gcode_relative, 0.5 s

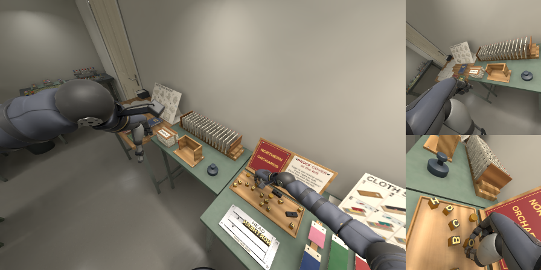R 523 -366 890, 0 0 -100, 98 18 0, 7, tips 15 30 124, 16 61 125, 6 44 73, -10 40 65, -21 39 59. L 458 144 1320, 0 0 -100, -100 0 0, 96, tips 15 12 123, 21 -106 124, 4 -106 125, -13 -107 122, -28 -104 102. Base. Camera 135 -8 1617, 76 -7 -65, -10 -100 0

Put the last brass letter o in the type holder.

T1 G91 G1 X-4.4 Y1.6 Z25.1 A0.0 B0.0 C-0.7 S0.0
T1 M100 (thumb) 0.1 4.1 -0.3
T1 M100 (index) 0.5 -1.9 -0.8
T1 M100 (middle) 0.1 0.2 -4.5
T1 M100 (ring) 0.2 0.4 -4.0
T1 M100 (little) -0.2 0.1 -3.5
